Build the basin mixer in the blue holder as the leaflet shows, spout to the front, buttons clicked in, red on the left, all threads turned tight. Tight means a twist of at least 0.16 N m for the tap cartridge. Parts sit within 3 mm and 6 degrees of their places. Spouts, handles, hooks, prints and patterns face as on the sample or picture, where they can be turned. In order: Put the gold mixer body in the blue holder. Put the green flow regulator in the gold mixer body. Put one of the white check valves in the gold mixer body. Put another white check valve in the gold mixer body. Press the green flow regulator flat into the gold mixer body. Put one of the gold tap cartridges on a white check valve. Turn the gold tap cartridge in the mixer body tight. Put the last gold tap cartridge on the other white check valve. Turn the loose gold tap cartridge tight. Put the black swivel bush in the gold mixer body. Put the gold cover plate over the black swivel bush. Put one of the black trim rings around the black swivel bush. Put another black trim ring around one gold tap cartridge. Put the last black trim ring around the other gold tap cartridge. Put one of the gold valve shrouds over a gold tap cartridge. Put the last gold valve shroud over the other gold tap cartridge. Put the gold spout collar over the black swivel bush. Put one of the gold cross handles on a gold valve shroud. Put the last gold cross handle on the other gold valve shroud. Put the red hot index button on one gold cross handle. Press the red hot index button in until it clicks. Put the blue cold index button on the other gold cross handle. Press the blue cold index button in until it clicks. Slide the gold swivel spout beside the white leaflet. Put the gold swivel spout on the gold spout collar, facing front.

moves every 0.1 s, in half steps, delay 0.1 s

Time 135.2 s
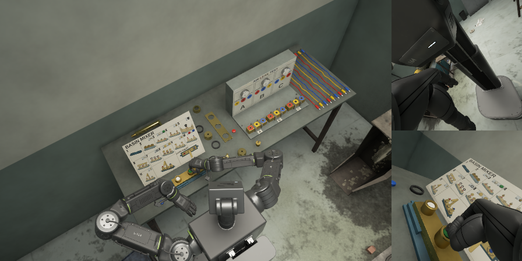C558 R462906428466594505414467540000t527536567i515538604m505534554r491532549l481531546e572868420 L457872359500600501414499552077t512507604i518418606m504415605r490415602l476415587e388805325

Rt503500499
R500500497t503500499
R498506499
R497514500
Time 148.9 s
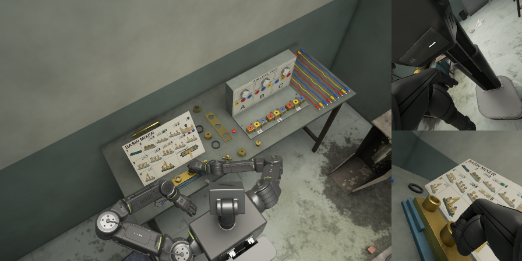C558 R459913429458590509418457539000t518537568i516533602m505537562r491534555l481532550e572875415 L457872359500600501414499552077t512507604i518418606m504415605r490415602l476415587e388805325

Ri497514505
hold
R497504500500500500500i497515504
hold
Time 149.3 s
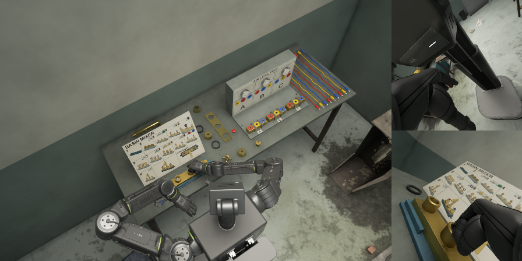C558 R459913429455589511420454539000t518537568i515537603m505537562r491534555l481532550e572877413 L457872359500600501414499552077t512507604i518418606m504415605r490415602l476415587e388805325

Ri497515504
Ri497511502
R498498499496500492500
R501496498493498484500t499500500i497512503
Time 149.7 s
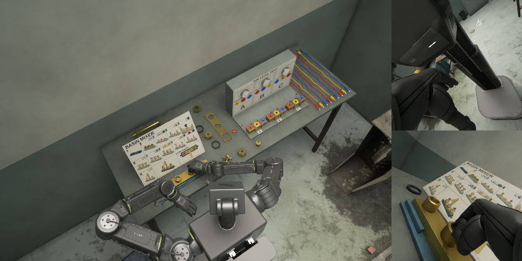C558 R459913429455589511420455539000t518537567i514541605m505537562r491534555l481532550e572877413 L457872359500600501414499552077t512507604i518418606m504415605r490415602l476415587e388805325

R504492498490498477500i497514503
R507488498490496474500i498508502
R504488498492498481500
R502492497496498489500
